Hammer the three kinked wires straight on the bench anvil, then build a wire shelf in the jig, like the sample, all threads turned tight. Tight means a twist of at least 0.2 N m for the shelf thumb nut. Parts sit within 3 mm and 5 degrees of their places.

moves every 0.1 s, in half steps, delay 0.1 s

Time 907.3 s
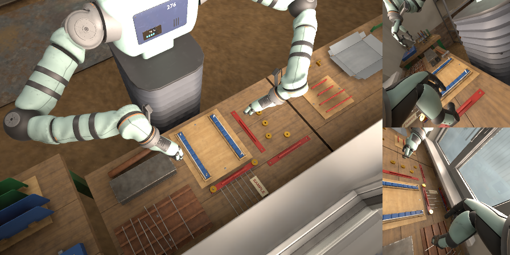C565 R481693316500600500592500460029t512511605i512568606m505537562e385652324 L557719371497598521588493548019t514483591i514439592m505464562e592653439

Le496522504
hold
hold
hold
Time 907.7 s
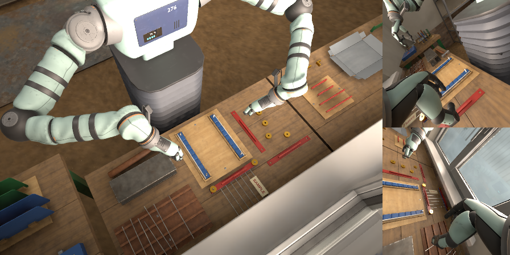C565 R481693316500600500592500460029t512511605i512568606m505537562e385650323 L557719371497598520588493548019t514483591i514439592m505464562e591660441

hold
Rt500498500i500503500
Rt500492501i500510501
Rt500484500i500517499
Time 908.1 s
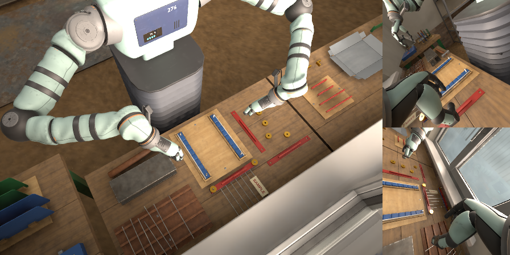C565 R481693316500600500592500460034t512508605i512572606m505537562e385650323 L557719370497598520588493548019t514483591i514439592m505464562e591660441

Rt501482499i501517498
Rt501487498
hold
Rt500498499
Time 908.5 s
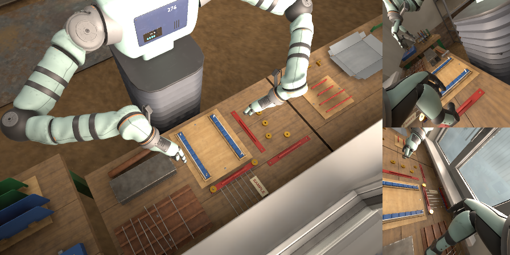C565 R481693316500600500592500460059t513491604i513589604m505537562e385650323 L557719370497598520588493548019t514483591i514439592m505464562e591660441

hold
L501498499
L511502488497502500500
L518504473494506500500
